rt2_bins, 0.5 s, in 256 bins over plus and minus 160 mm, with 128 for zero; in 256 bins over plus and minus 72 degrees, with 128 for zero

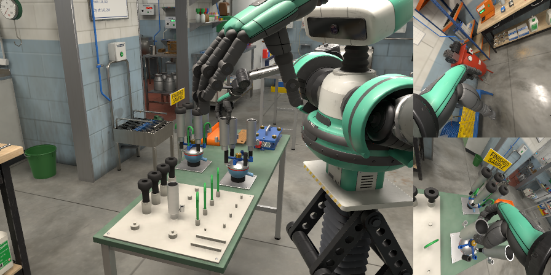R 236 -632 308, 0 1 -100, 44 -90 0, 35, tips 15 21 124, 25 71 125, 6 71 125, -10 42 56, -22 42 51. L 382 458 669, 0 1 -100, -100 0 0, 96, tips 15 12 123, 21 -106 124, 4 -106 125, -13 -107 122, -28 -104 102. Base. Camera 486 902 780, -11 -94 -34, -99 11 -1

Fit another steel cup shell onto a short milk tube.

0 118 119 128 127 128 83 200 128 128 128 128 128 128 128 128 128 128 128 128 128 128 128 128 128 128 128 128 128 0 128 128 128 128 128 128 128 128 128 128 128 128 128 128 128 128 128 128
